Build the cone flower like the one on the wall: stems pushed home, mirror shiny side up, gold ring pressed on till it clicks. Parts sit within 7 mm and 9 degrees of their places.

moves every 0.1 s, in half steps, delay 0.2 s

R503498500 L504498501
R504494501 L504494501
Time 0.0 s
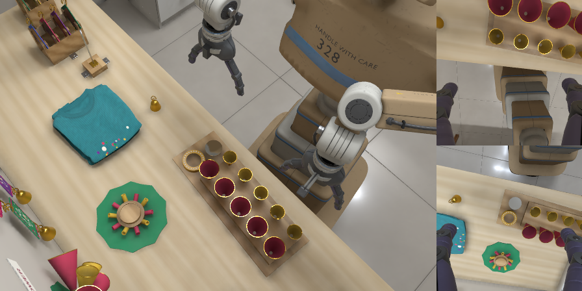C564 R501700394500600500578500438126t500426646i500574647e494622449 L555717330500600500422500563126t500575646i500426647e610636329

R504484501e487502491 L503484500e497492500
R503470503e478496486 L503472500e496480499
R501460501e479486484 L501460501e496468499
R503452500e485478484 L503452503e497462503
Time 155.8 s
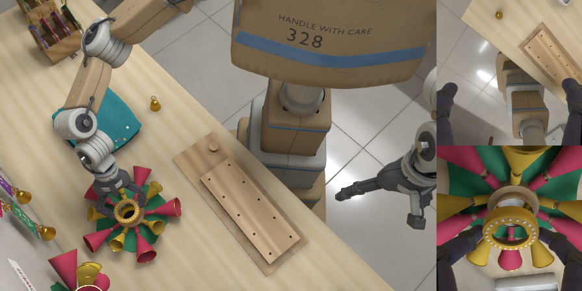C564 R441767330516592465591500541061t500462645i500540646e439686406 L577678309500600500400500510126t500575646i500426647e624599337

hold
R506500503509500505500
R509504502516500509500
R507506501515500508500
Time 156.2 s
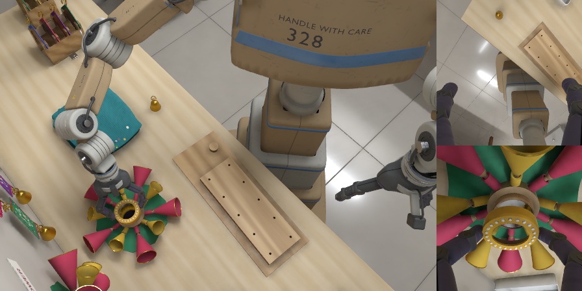C564 R441768330516592465591500541061t500462645i500540646e439686406 L577678309500600500400500510126t500575646i500426647e624599337

R504508501510500504500
R503510503506500503500
R503508503
R503502503
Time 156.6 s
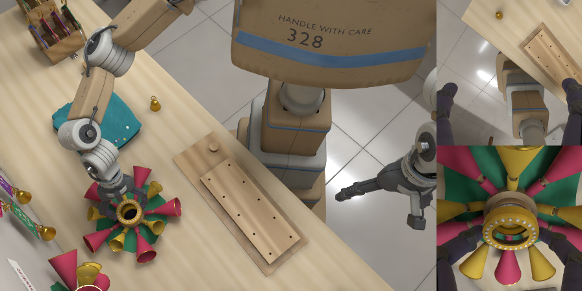C564 R442770330512596475591500542061t500462645i500540646e441686400 L577678309500600500400500510126t500575646i500426647e624599337

R502498504
R500498506
R499498507
hold
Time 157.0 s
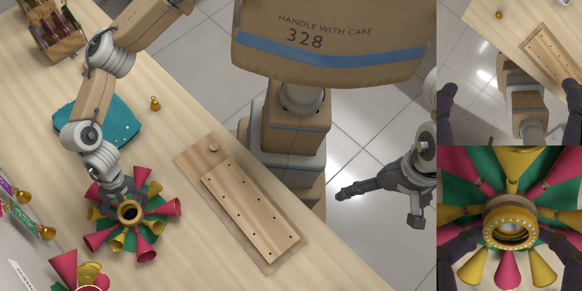C564 R442772331511596475591500541061t500462645i500540646e441687399 L577678309500600500400500510126t500575646i500426647e624599337

R502496504496500499500
R502500504490500496500
R500502506485500492500
R502504504487500494500
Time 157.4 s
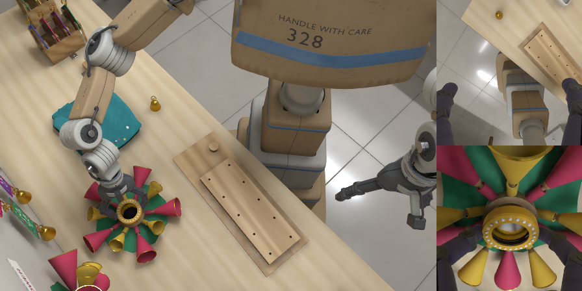C564 R441772331512596473591500541061t500462645i500540646e441687401 L577678309500600500400500510126t500575646i500426647e624599337

R500506503490500496500
R501508501
R503506503
R503502503
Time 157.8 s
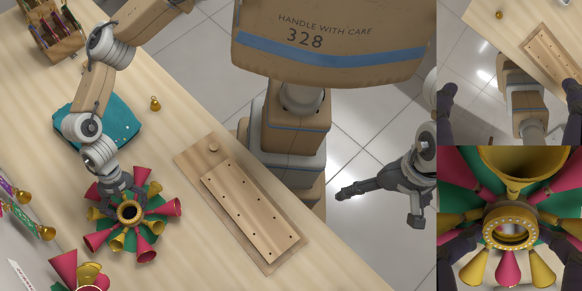C564 R441774332516592465591500541061t500462645i500540646e441687405 L577678309500600500400500510126t500575646i500426647e624599337

hold
R503498503
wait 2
R503504503
R503510503
R503516503
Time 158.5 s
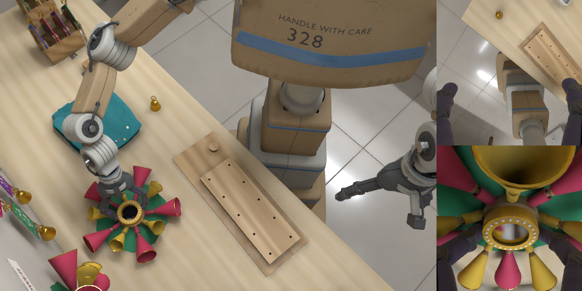C564 R441775331516592465591500541061t500462645i500540646e441688405 L577678309500600500400500510126t500575646i500426647e624599337

R503520503
R503526503
R504530504
R503528505
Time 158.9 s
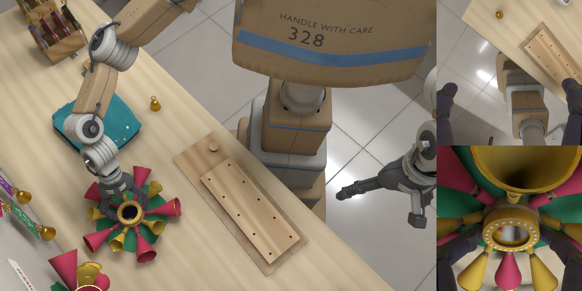C564 R441776331516592464591500542061t500463645i500541646e442688404 L578678309500600500400500510126t500575646i500426647e623599337

hold
R500500500500500500500
hold
R500502500
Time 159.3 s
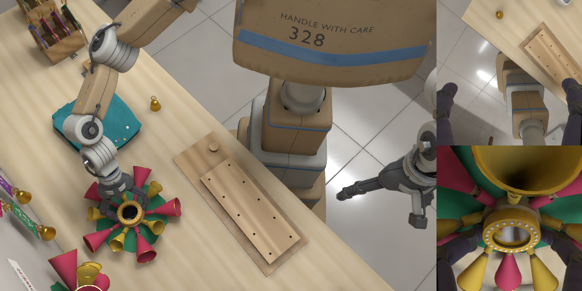C564 R441776331517592464591500542061t500463645i500541645e442688403 L578678309500600500400500510126t500575646i500426647e623599337

hold
hold
R501500501
R501498501
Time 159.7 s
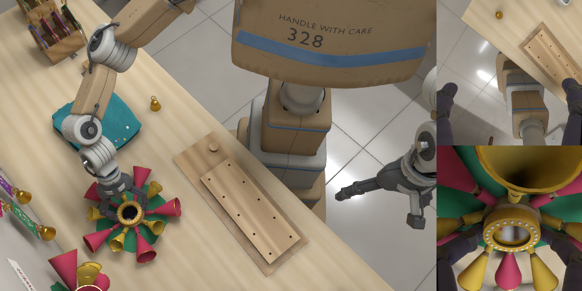C564 R441776331517592464591499542061t500463645i500541645e441688404 L577678309500600500400500510126t500575646i500426647e623599337

R500496503
R502496504
R503494505500502503500
R505492510502502504500
R505490510
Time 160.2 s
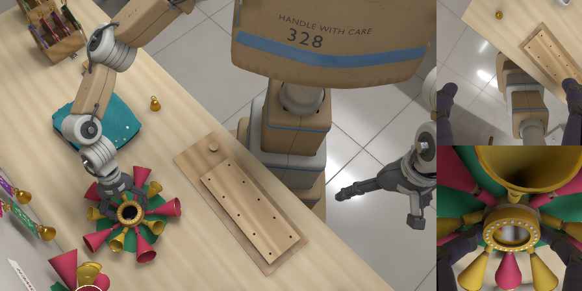C564 R441775331517592464591499542061t500463645i500541645e441688404 L577678309500600500400500510126t500575646i500426647e623599337

R503486508
hold
R503492503
hold
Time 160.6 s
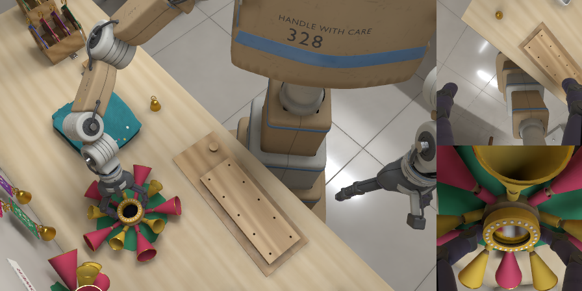C564 R441774332515592465591500541061t500463645i500541645e441687406 L577678309500600500400500510126t500575646i500426647e624599337

hold
R501500501
R501506501t500535488i500447479
Rt500513498i500480498
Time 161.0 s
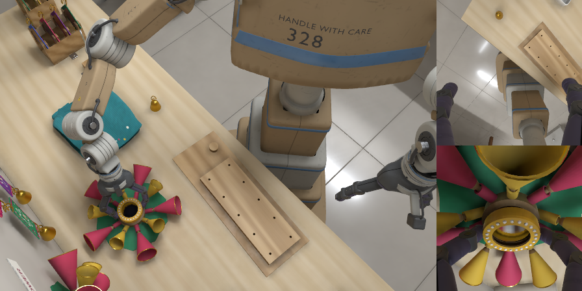C564 R441773332515592465591500541061t500463645i500541645e440687407 L577678309500600500400500510126t500575646i500426647e624599337

Rt500499500i500501500
Rt500497500i500503500
Rt500495500i500504500
Rt500490500i500506500
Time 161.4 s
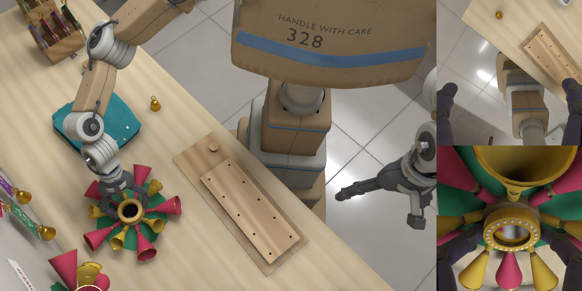C564 R441775332515592465591500541064t500462645i500543646e441688406 L577678309500600500400500510126t500575646i500426647e624599337

Rt500491501
Rt500495501i500501501
R503494503
R504476504t500501500
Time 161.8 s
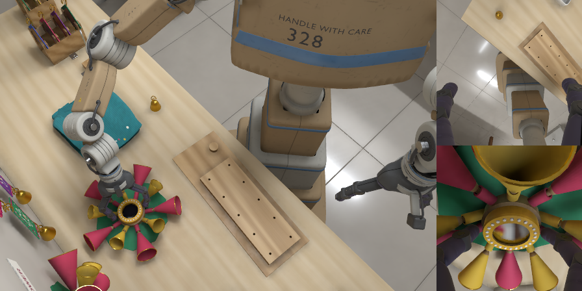C564 R441775332515592465591500541076t500455645i500548646e441688406 L577678309500600500400500510126t500575646i500426647e624599337

R504462504
R503472503i500499500
R503488503
hold
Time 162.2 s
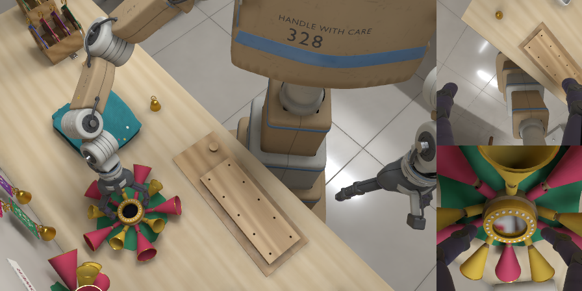C564 R441771333515592465591501541079t500452646i500548647e439686408 L577678309500600500400500510126t500575646i500426647e624599337

Rt500505500i500495500
Rt500511500i500488500
hold
Rt500511500i500488500
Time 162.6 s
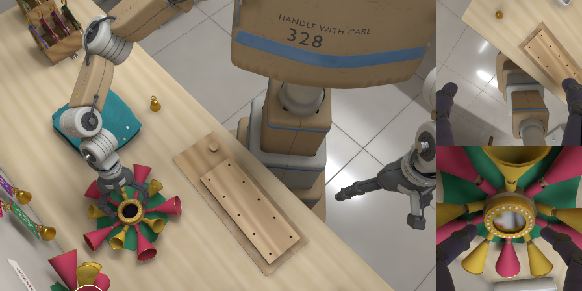C564 R442770333515592465591500541076t500453646i500547647e439686408 L577678309500600500400500510126t500575646i500426647e624599337

Rt500505500i500493499
Rt500521495i500469491
Rt500504499i500494499
Rt500521494i500471490
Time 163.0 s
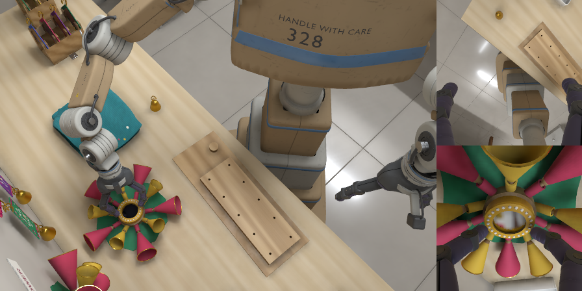C564 R442770333515592465591500541050t500466646i500533647e439686408 L577678309500600500400500510126t500575646i500426647e624599337

Rt500493503i500511504
hold
Rt500488503
hold
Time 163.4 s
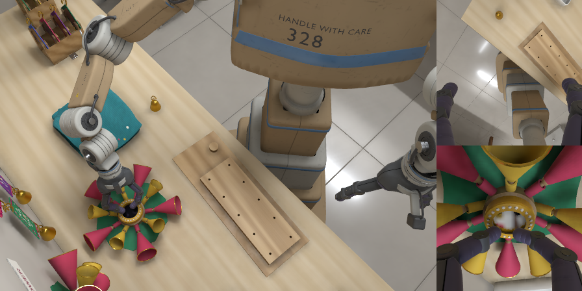C564 R442770333515592465591500541012t500482643i500511642e439686408 L577678309500600500400500510126t500575646i500426647e624599337

Ri500503500
hold
hold
R501500501
R501506501
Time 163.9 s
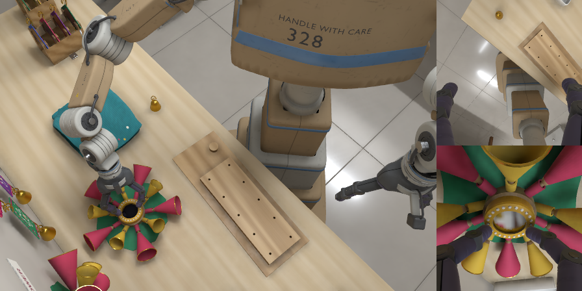C564 R442770333515592465591500541041t500470646i500528647e439686408 L577678309500600500400500510126t500575646i500426647e624599337

R504508501
R503508503
R503514503
R503520503
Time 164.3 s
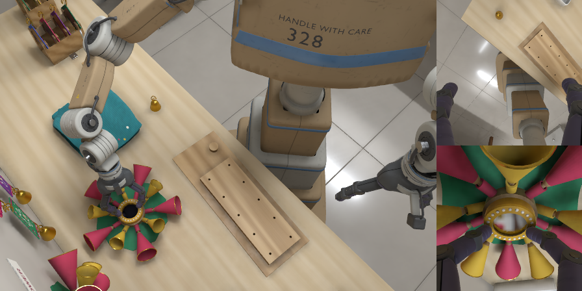C564 R442771333515592465591500541042t500470646i500529646e440686408 L577678309500600500400500510126t500575646i500426647e624599337

R502524504t500505499i500494500
R502528504t500506499i500492500
hold
R503526505
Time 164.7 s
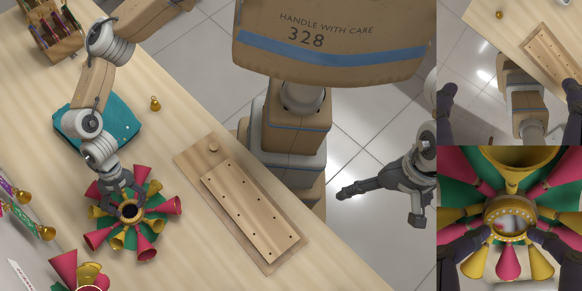C564 R442772332516592464591500541044t500469646i500529644e440686407 L578678309500600500400500510126t500575646i500426647e623599337

hold
R503524505
R503516505
R503506505
R502494504
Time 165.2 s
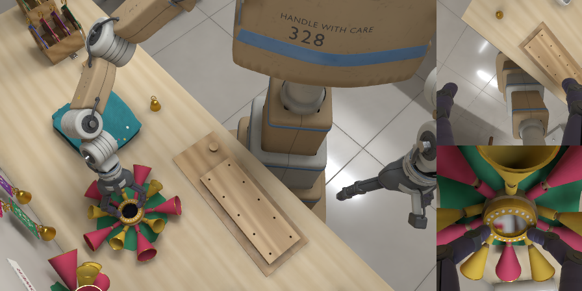C564 R442772332516592464591500541044t500469646i500529643e440687406 L578678309500600500400500510126t500575646i500426647e623599337

R502482504i500493501
R504482504t500500499i500500501
Rt500487501i500515502
Rt500480501i500523501
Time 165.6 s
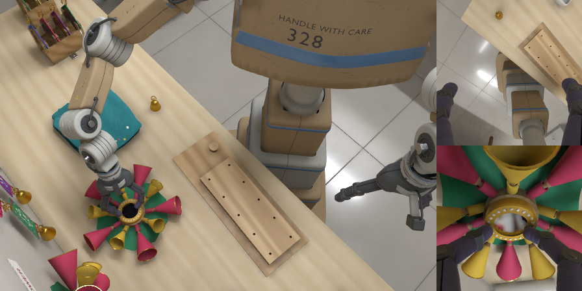C564 R441771332516592465591500541034t500473645i500523645e439686407 L577678308500600500400500510126t500575646i500426647e623599337

Rt500483501i500520501
Ri500512500
hold
hold
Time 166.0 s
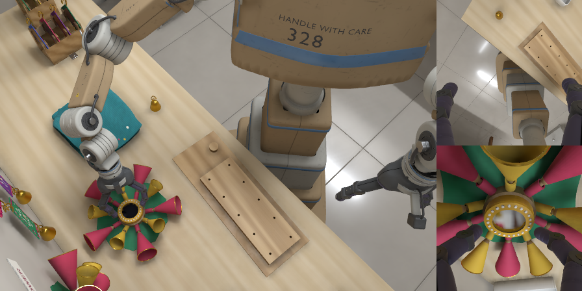C564 R442769333515592465591500541070t500456646i500542647e439686408 L577678309500600500400500510126t500575646i500426647e624599337

R501498501
R501510501
R503520503
R503520503
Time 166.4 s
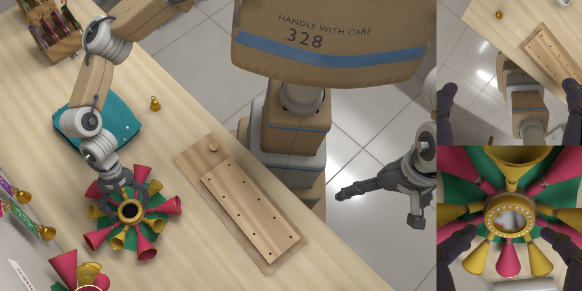C564 R442770333515592465591500541078t500452646i500547647e439686408 L577678309500600500400500510126t500575646i500426647e624599337

R503516503
R501508501
hold
hold
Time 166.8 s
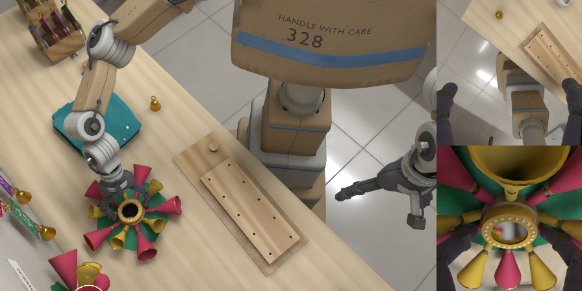C564 R442775333515592465591500541078t500452646i500547647e441687407 L577678309500600500400500510126t500575646i500426647e624599337

R503496503
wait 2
Rt500506500i500494500
Rt500512500i500488500
hold
Rt500502499i500495499
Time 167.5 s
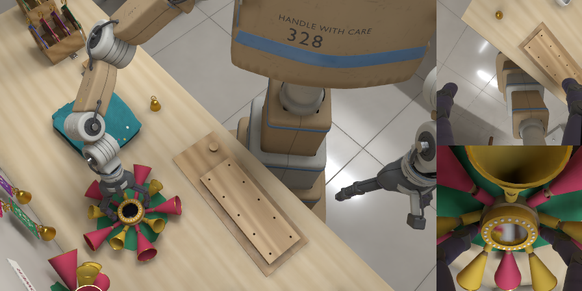C564 R442775333515592465591500541076t500453646i500546647e441688407 L577678309500600500400500510126t500575646i500426647e624599337

Rt500517496i500473494
Rt500533490i500452482
R501494501t500541485i500443473
R501488501
R501484501t500543484i500441471
R503488503
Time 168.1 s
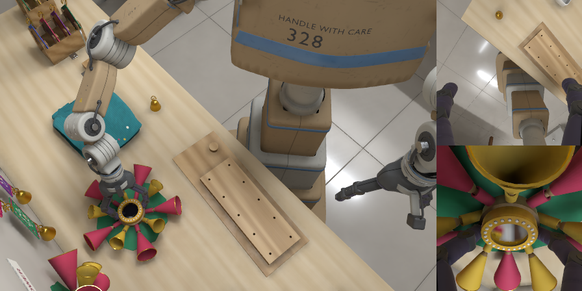C564 R442775333515592465591500541062t500461645i500539646e441688406 L577678309500600500400500510126t500575646i500426647e624599337

hold
R503492503
hold
hold
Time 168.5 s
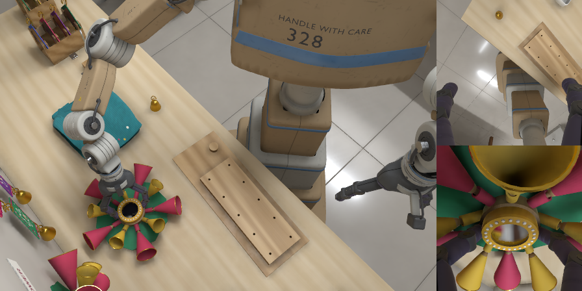C564 R442774333515592465591500541061t500462645i500540646e440687407 L577678309500600500400500510126t500575646i500426647e624599337

R500496503
hold
R501498501t500548479i500434461
R503504503t500550477i500433458
